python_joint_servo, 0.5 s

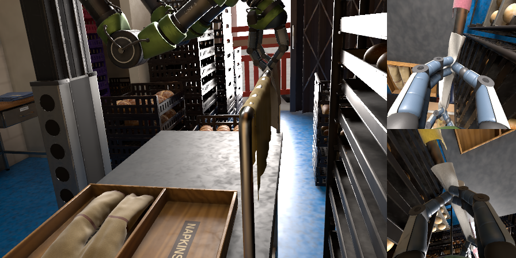R joints -2 26 99 -11 -85 -166, 655 -220 374, 1 0 -100, -97 25 -1, 0, tips 0 -8 143, 12 3 145, -12 7 145. L joints -28 35 83 -20 -83 -152, 655 -42 375, 0 0 -100, 100 7 0, 0, tips 0 9 144, 12 -5 145, -12 -4 145. Torso joints 836. Base. Camera 716 -1063 470, -29 91 -29, 96 28 -8
right.servo_j([-0.039, 0.450, 1.723, -0.186, -1.487, -2.904])
right.gripper.move(0.000)
right.move_thumb(0.000, -0.008, 0.143)
right.move_index(0.012, 0.003, 0.145)
right.move_middle(-0.012, 0.007, 0.145)
left.servo_j([-0.488, 0.613, 1.447, -0.347, -1.448, -2.648])
left.gripper.move(0.000)
left.move_thumb(0.000, 0.009, 0.144)
left.move_index(0.012, -0.005, 0.145)
left.move_middle(-0.012, -0.004, 0.145)
torso.move(0.836)
base.move(0.000, 0.000, 0.000)

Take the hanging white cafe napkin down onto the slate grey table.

right.servo_j([-0.040, 0.460, 1.745, -0.188, -1.520, -2.909])
right.move_thumb(0.000, 0.000, 0.140)
right.move_index(0.012, -0.004, 0.142)
right.move_middle(-0.012, 0.002, 0.142)
left.servo_j([-0.489, 0.622, 1.470, -0.347, -1.478, -2.658])
left.move_thumb(0.000, 0.000, 0.140)
left.move_index(0.012, 0.002, 0.142)
left.move_middle(-0.012, 0.003, 0.142)
